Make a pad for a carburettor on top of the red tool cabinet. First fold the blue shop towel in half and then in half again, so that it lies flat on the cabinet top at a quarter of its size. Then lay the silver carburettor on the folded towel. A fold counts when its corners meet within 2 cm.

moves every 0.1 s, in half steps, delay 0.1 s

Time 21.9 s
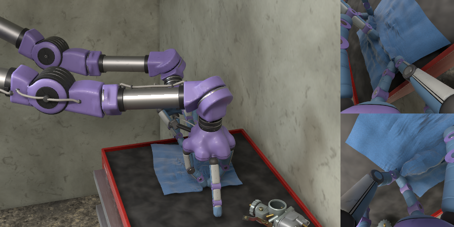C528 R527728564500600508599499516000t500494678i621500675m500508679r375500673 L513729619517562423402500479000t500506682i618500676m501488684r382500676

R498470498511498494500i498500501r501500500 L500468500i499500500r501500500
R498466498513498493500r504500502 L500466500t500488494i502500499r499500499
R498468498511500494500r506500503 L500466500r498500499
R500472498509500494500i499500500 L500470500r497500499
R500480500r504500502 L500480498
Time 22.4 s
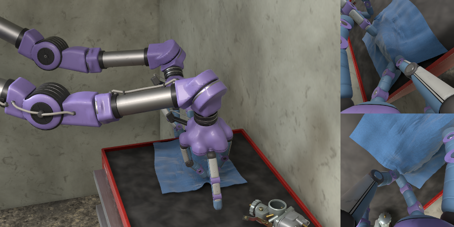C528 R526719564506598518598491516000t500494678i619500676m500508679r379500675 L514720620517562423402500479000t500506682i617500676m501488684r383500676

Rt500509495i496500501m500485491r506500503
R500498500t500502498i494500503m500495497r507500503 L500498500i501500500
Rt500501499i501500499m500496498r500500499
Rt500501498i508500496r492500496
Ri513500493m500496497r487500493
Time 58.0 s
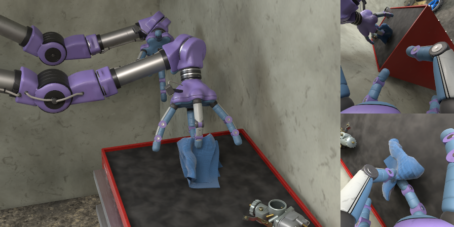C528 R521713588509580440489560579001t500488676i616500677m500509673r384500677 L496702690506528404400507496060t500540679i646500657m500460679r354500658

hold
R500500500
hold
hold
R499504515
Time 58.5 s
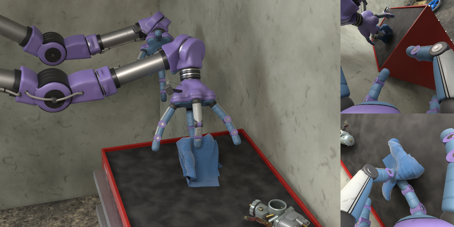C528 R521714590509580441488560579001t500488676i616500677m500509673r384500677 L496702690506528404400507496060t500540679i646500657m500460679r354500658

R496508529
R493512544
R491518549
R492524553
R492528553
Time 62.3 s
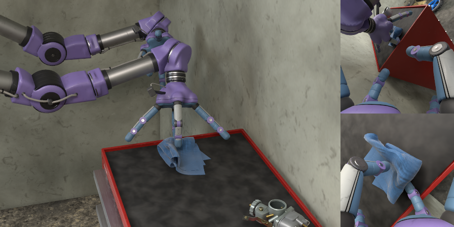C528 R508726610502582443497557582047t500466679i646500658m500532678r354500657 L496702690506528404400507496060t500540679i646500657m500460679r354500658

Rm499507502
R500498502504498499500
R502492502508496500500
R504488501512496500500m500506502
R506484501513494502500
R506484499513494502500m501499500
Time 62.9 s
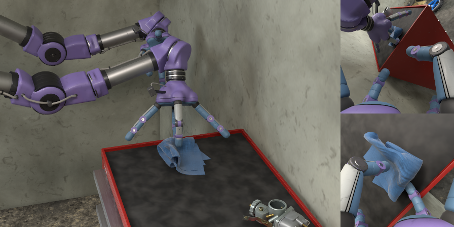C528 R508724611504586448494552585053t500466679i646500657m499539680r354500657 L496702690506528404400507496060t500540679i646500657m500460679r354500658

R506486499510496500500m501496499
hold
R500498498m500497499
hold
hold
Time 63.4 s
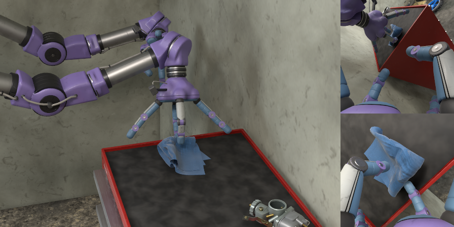C528 R509722611505588453492547588051t500465679i646500657m500536679r354500657 L496702690506528404400507496060t500540679i646500657m500460679r354500658

hold
R502498500
R505488497506506501500
R509476492513514502500
R514466487516520501500
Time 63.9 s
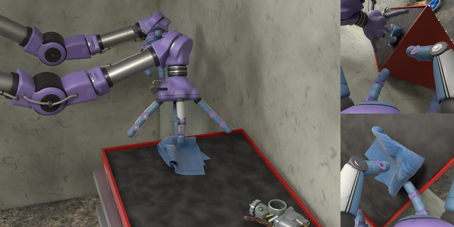C528 R510720610503590456494545589050t500465679i646500657m500535679r354500657 L496702690506528404400507496060t500540679i646500657m500460679r354500658

R515466485518522500500t500494500m500506500
R517470482520524500500t500485500m500514500
R520480478520528498500
R523490471522530498500
R525500464522530498500
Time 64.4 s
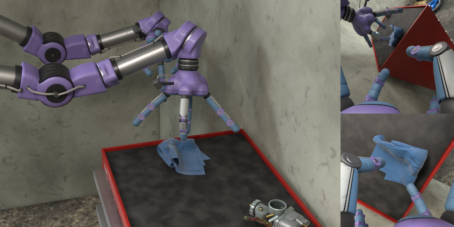C528 R514714606496596471515529594076t500452679i646500657m500547679r354500657 L496702690506528404400508496060t500540679i646500657m500460679r354500658

R530506455524532497500
R531510453524532497500
R529514453522530496500
R523516461517526495500
R515520473515520493500
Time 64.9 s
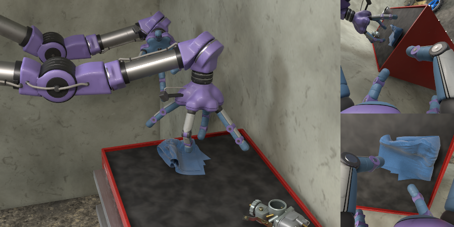C528 R521716596493599492542510590079t500451679i646500657m500549679r354500657 L496702690506528404400508496060t500540679i646500657m500460679r354500658

R509524482511514494500
R504530489507512496500
R501532494505508497500
R499534494504506497500
R499530496504504497500
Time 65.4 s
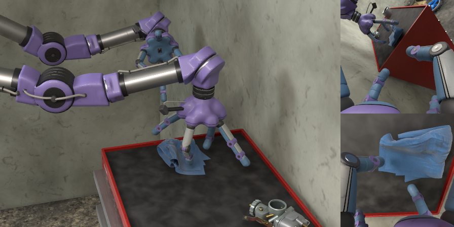C528 R522723592496600501553501585079t500451679i646500657m500549679r354500657 L496702690506528404400507496060t500540679i646500657m500460679r354500658

R502518500
R500506500
hold
hold
hold
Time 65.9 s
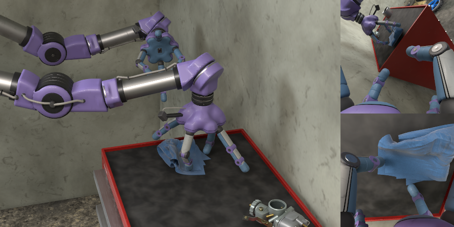C528 R522726592497600502554500584079t500451679i646500657m500549679r354500657 L496702690506528404400507496060t500540679i646500657m500460679r354500658

R500508500
R502516498
R502518498
R500512500
R500508502
R500506502m500499500
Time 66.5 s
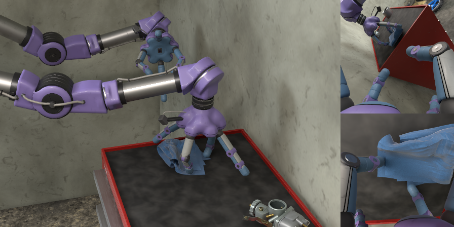C528 R523729592497600502554500584079t500451679i646500657m500549679r354500657 L496702690506528404400507496060t500540679i646500657m500460679r354500658

R500504502500504500500t500504499i498500502m500494498r502500501
R499504504500508500500t500508498i495500504m500489497r505500504
R499504506500508500500t500513496i493500506m500481494r507500506
R499502506500508500500t500518494i492500506m500475490r508500506
R499500506500510500500t500515495i492500506m500479492r508500506
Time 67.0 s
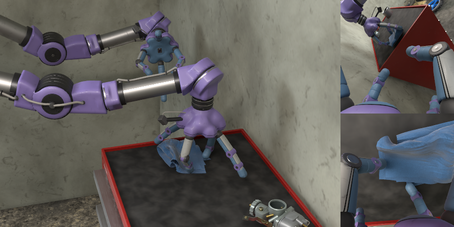C528 R523730593497600502557500582060t500458677i642500661m500538676r358500661 L496702690506528404400507496060t500540679i646500657m500460679r354500658

R499500506500512500500t500509498i492500506m500489497r508500506
R499500506500510500500t500488506i508500494m500519509r490500492
R499500504500510500500
Ri511500491
Rt500493502i505500496
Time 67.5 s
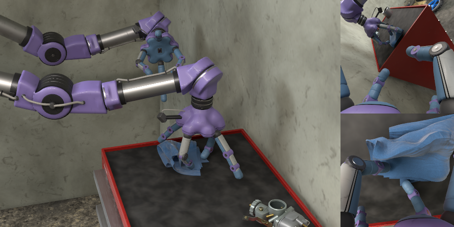C528 R522730594497600502565500576056t500462677i643500660m500538678r356500659 L496702690506528404400507496060t500540679i646500657m500460679r354500658

R500504500r499500499
Rt500495501
R500500500t500495502
Rt500495502
hold
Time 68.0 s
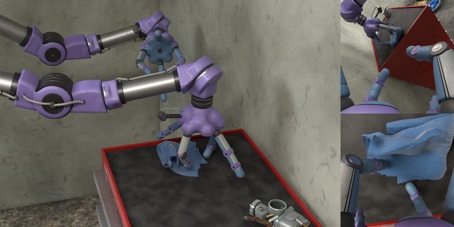C528 R522730595497600502565500576064t500458678i646500657m500541679r354500658 L496702690506528404400507496060t500540679i646500657m500460679r354500658

hold
Rt500498501
Rt500499501
R500502498
R499504496502498498500
R502504498503496495500t500499500
R507504503503498495500t500499500
R512504508503500495500
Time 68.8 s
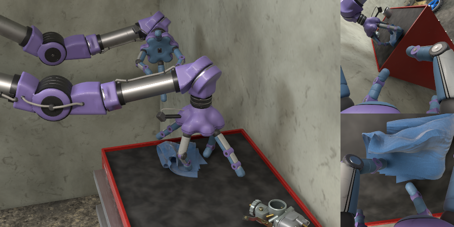C528 R523729594499600503564498577065t500457679i646500657m500541679r354500658 L495702690506528404400508496060t500540679i646500657m500460679r354500658

R517502513503500495500t500500501
R519502515505498493500
R519502515505500493500t500501500
R517504513505500493500t500501500
R517504513505500493500t500501500
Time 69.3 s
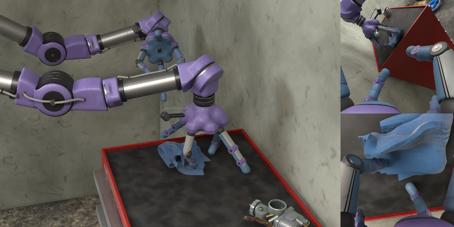C528 R527729597503600505564494577065t500457679i646500657m500541679r354500658 L495702690506528404400508496060t500540679i646500657m500460679r354500658

Rt500501500
hold
R502506502502500498500
hold
hold
hold
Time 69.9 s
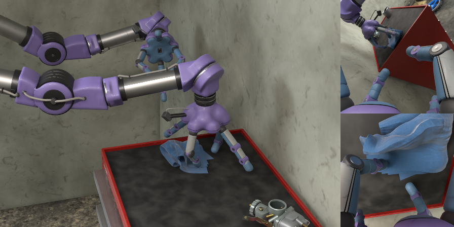C528 R529729598505600506564492577064t500458679i646500657m500541679r354500658 L495702690506528404400508496060t500540679i646500657m500460679r354500658

R500496502500496500500
R501486504500492500500
R499476506498488500500
R497470507498486500500t500501500
R497470507496482501500t500505498i499500501m500494498r502500501
R495472507496480501500t500503500i499500500m500497500r499500500
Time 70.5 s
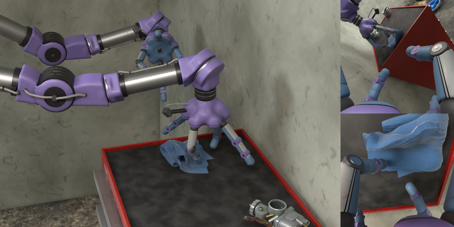C528 R528725599504600505558493581064t500458679i646500657m500541679r354500658 L496702690506528404400507496060t500540679i646500657m500460679r354500658

R492476510494478501500t500505498i499500501m500492498r502500502
R490480510494476501500t500498501i501500499m500502501r498500499
R484484511494472499500t500504498i501500499m500494498r502500502
R478486513492468500500t500499501i503500497m500503501r499500499
R468490515490464500500t500499501
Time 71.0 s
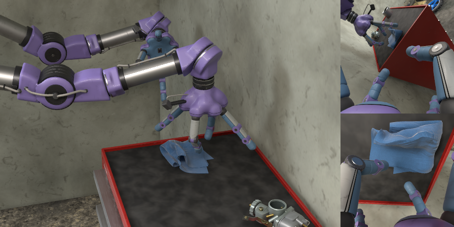C528 R526718601504600501539498592055t500462678i644500660m500537678r354500658 L496702690506528404400507496060t500540679i646500657m500460679r354500658

R465490517490462500500i504500496
R458494515491462498500
R458494515491462498500i504500496
R458498515491464498500
R460498512491466496500i503500497
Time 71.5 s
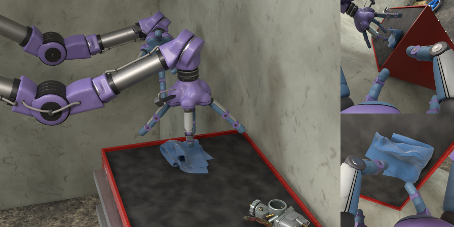C528 R517716605507600494506505600058t500461679i643500660m500539678r354500657 L496702690506528404400507496060t500540679i646500657m500460679r354500658

R461502510493468495500
R465504509495470495500
R469506508495474497500
R471508508495476497500i503500497
R473510507497478495500
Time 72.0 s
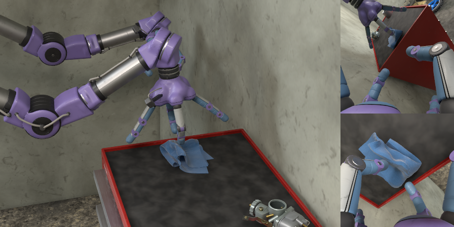C528 R507716608514599492478512597058t500461679i642500661m500539678r354500657 L496702690506528404400507496060t500540679i646500657m500460679r354500658

R475512505497480495500
R476510505497484496500i503500497
R480508504497486496500
Ri503500497
R496502501500498500500i503500497
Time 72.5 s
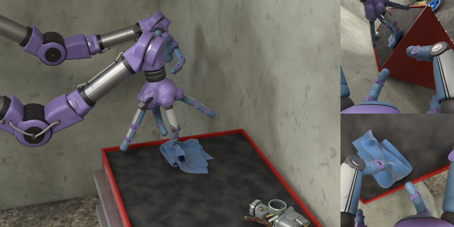C528 R501718609520598492462516591058t500461679i640500663m500539678r354500657 L496702690506528404400507496060t500540679i646500657m500460679r354500658

Ri506500494
hold
hold
R512498500498502502500
R522494500499506504500
